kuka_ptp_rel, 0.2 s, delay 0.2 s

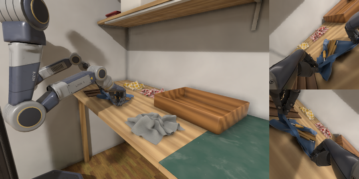R joints -48 -7 30 110 3 -59 1, 439 -92 780, 13 5 -99, 94 30 14, 0, tips 14 43 124, 19 53 126, 2 47 125, -12 47 122, -28 49 109. L joints 24 -5 -41 118 -11 -70 10, 433 106 828, 14 -1 -99, -99 10 -14, 0, tips 15 -39 125, 21 -52 126, 4 -50 125, -13 -47 122, -28 -49 109. Torso joints 554. Base. Camera 74 -766 1070, 56 78 -27, 81 -58 1

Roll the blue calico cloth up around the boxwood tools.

R: PTP_REL {A1 0.03, A2 -0.01, A3 0.04, A4 0.03, A5 0.07, A6 -0.02, A7 -0.08}
